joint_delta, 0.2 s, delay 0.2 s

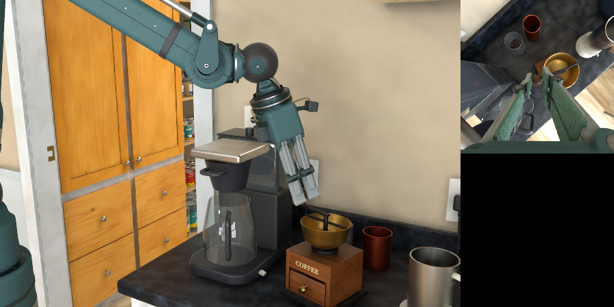R joints 17 10 121 6 71 160, 777 -198 230, 34 0 -94, 3 -100 1, 24. Torso joints 177. Camera 392 -1193 577, 21 95 -24, 98 -22 -1

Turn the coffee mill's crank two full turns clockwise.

R492549487505499502495
